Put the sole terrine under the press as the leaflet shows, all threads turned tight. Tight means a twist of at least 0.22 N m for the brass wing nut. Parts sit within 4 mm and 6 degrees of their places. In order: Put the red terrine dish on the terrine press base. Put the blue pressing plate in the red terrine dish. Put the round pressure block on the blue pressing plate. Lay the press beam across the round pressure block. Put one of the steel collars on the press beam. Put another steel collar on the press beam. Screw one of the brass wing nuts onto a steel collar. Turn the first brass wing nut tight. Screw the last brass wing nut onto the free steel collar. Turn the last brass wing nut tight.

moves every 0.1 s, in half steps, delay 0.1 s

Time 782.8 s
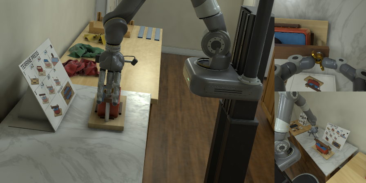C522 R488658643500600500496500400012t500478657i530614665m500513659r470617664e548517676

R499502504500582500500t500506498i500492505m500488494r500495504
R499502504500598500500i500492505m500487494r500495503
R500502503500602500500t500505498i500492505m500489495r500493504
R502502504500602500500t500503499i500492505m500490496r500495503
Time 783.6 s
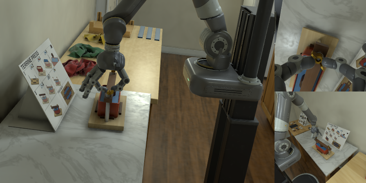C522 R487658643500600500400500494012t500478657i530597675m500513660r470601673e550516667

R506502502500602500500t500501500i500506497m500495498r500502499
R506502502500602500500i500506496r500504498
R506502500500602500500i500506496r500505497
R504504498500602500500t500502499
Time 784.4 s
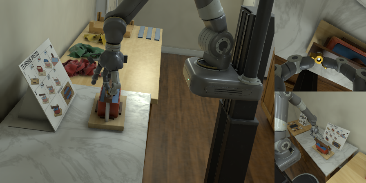C522 R488658644499600500461500592015t500476658i530605671m500515660r470604672e553516660

Ri500493503m500490496r500493504
Rt500503499i500497501m500492497r500496502
Rt500501499i500503499m500497499r500501499
Rt500499500i500505498m500501500r500504498
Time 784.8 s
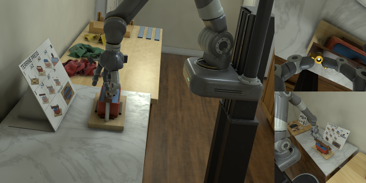C522 R488658644499600500461500592015t500476658i530600674m500515660r470598674e553516660

Rt500498500m500502500
Rt500496500m500503500
R501502499t500495500m500504500
Rt500488501i500511493m500516500r500511493
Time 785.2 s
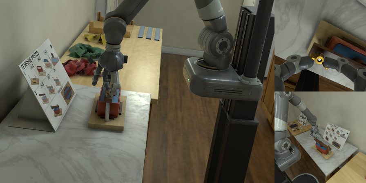C522 R488658644500600500462500592021t500473658i530603673m500518660r470603672e553516660

Rt500486506i500515490m500527506r500516490
Rt500486511i500516489m500522509r500516489
Rt500491508i500512491m500511508r500511491
Rt500496504i500507494r500506495
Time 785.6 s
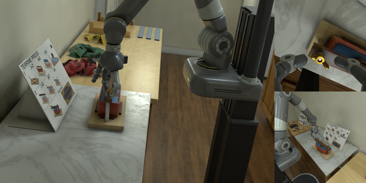C522 R488658644500600500462500593061t500458666i530621661m500542668r470618663e553516660

Rt500498501i500504497m500498501r500508493
Rt500498501i500502498
Rt500500499r500503497
R500498500
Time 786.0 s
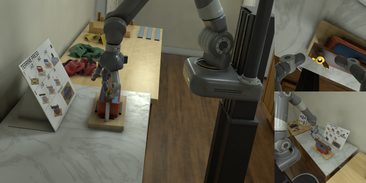C522 R488658644500600500462500593062t500456669i530624658m500541669r470625657e553516660

R500486500
R499470501t500501499
R500450500
R500432500
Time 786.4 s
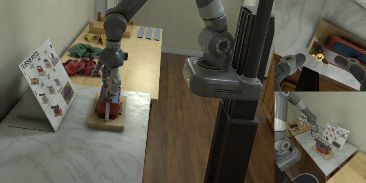C522 R488652644500600500462500593060t500457667i530624657m500541669r470624657e557514661

R497414500
R497404500
R500412500
R500426500
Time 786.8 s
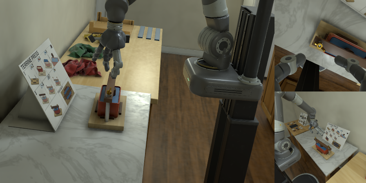C522 R488632644499600500462500593060t500457667i530624657m500541669r470624657e569509665

R500446500
R501464501
R501484501
hold
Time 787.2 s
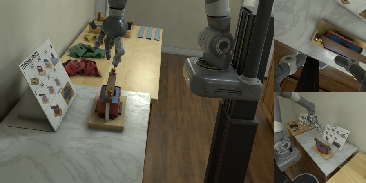C522 R488623644499600500462500593060t500457667i530624657m500541669r470624657e573508667

hold
hold
R500498500
hold
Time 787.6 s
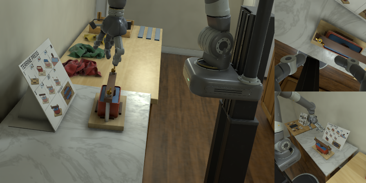C522 R488623644500600500462500593060t500457667i530624657m500541669r470624657e573508667

R500500500
hold
hold
hold
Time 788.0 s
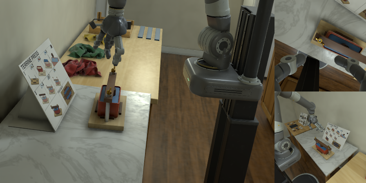C522 R488623644500600500462500593060t500457667i530624657m500541669r470624657e573508667

hold
hold
hold
hold
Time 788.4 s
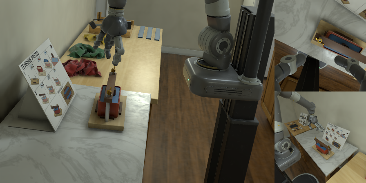C522 R488623644500600500462500593060t500457667i530624657m500541669r470624657e573508667

done
